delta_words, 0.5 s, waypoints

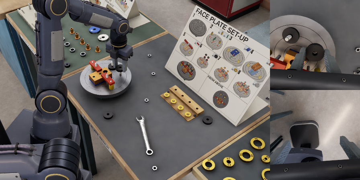R -142 736 331, 0 100 0, -36 0 -93, 110. L -75 938 1089, 0 100 0, 82 0 -57, 39. Base. Camera 1046, -1 70 71, 100 1 0

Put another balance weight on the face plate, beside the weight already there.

R right 0 tipaway 0 L down 9 near 1 tipaway 0 close 10 B500500500
